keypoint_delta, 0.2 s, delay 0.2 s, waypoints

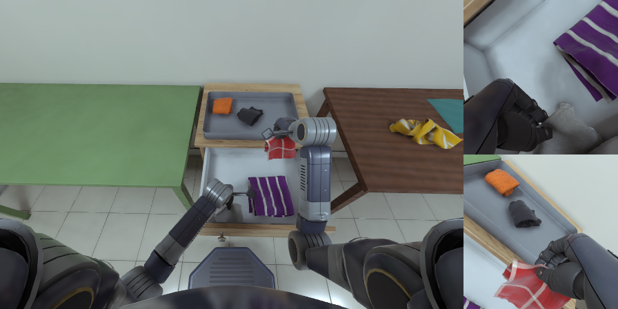R 172 514 406, 0 100 9, -7 -9 99, 0, tips 16 61 119, 21 74 125, 4 72 125, -12 69 122, -27 71 109. L -11 728 238, 6 94 -32, -3 -32 -95, 0, tips 15 -38 126, 21 -52 126, 1 -50 126, -13 -47 122, -28 -48 109. Base. Head 0 56. Camera 1490, 0 83 56, 100 0 0

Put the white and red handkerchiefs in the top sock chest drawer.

R500501500t503518489i499485496m500492498r500500500l500500500 L499517535502488477502492475t504461480i497521490m504511493r500500500l501499500 B500500500
